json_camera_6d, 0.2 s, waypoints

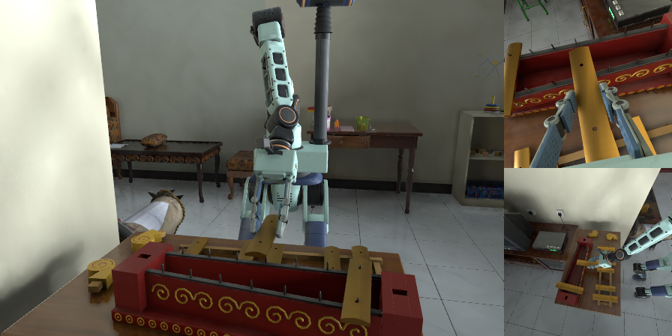R 34 127 850, -15 87 -46, -97 -4 24, 42. Base. Camera 1202, -1 -97 -23
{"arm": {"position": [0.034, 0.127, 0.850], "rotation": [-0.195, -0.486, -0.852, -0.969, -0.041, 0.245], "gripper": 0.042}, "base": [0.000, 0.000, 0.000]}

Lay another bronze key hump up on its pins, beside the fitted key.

{"arm": {"position": [0.065, 0.136, 0.807], "rotation": [-0.207, -0.494, -0.844, -0.964, -0.043, 0.262], "gripper": 0.021}, "base": [0.000, 0.000, 0.000]}
